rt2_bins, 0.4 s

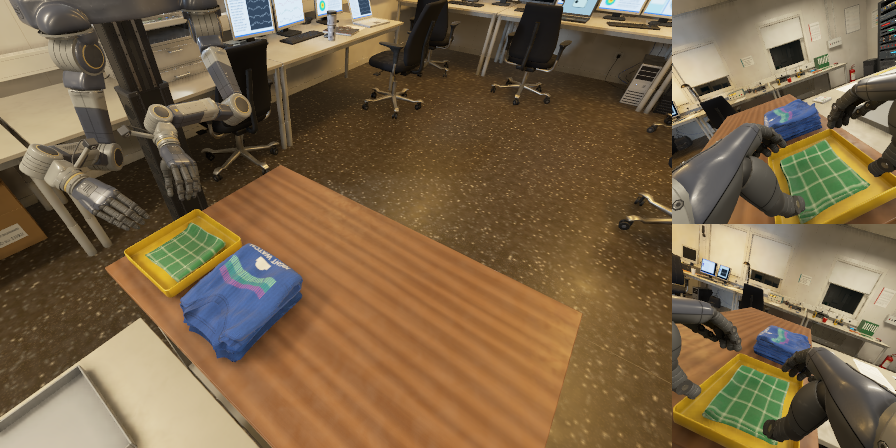R 477 -356 941, 30 38 -87, 94 1 33, 73, tips 15 3 124, 21 91 125, 4 91 125, -13 92 122, -28 92 108. L 477 -241 941, 32 -38 -87, -94 -2 -34, 74, tips 15 -2 124, 21 -91 125, 4 -91 125, -13 -92 122, -28 -93 108. Base. Camera 1293 -529 1514, -46 57 -68, 77 64 1

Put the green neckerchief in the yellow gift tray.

0 116 127 136 125 131 127 25 128 124 128 128 133 128 128 133 128 128 132 128 128 131 127 118 147 136 131 129 128 26 128 132 128 128 125 128 128 125 128 128 125 128 128 125 126 128 128 128
